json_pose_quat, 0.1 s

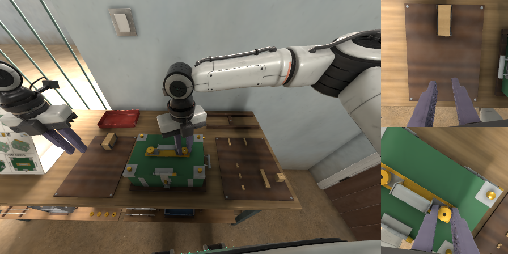R 412 -12 932, 0 0 -100, 28 -96 0, 23. L 439 356 952, -1 0 -100, 5 -100 0, 28. Base. Head -6 46. Camera 150 -8 1317, 69 -7 -72, -10 -99 0
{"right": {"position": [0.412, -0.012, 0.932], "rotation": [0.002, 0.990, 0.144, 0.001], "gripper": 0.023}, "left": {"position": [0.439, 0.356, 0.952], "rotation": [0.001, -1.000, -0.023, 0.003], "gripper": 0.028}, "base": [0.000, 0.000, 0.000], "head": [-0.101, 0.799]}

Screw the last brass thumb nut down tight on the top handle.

{"right": {"rotation": [0.000, 0.997, -0.083, 0.002], "gripper": 0.000}, "left": {"position": [0.438, 0.356, 0.952]}}
